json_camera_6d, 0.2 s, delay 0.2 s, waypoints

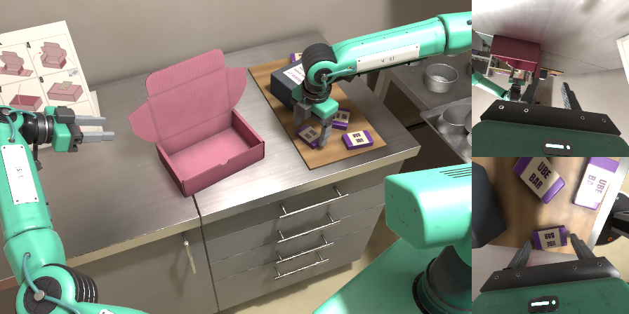R 192 -67 1021, 5 65 76, 61 58 -53, 82. L -308 -66 926, 76 -5 65, -53 -63 57, 48. Base. Camera 786, -4 -64 -76
{"right": {"position": [0.192, -0.067, 1.021], "rotation": [0.789, -0.492, 0.368, 0.613, 0.584, -0.533], "gripper": 0.082}, "left": {"position": [-0.308, -0.066, 0.926], "rotation": [-0.387, 0.774, 0.502, -0.528, -0.632, 0.567], "gripper": 0.048}, "base": [0.000, 0.000, 0.000]}

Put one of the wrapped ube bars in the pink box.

{"right": {"position": [0.193, -0.058, 1.031], "rotation": [0.789, -0.491, 0.369, 0.613, 0.584, -0.532], "gripper": 0.082}, "left": {"position": [-0.308, -0.067, 0.926], "rotation": [-0.389, 0.771, 0.504, -0.527, -0.635, 0.565], "gripper": 0.048}, "base": [0.000, 0.000, 0.000]}
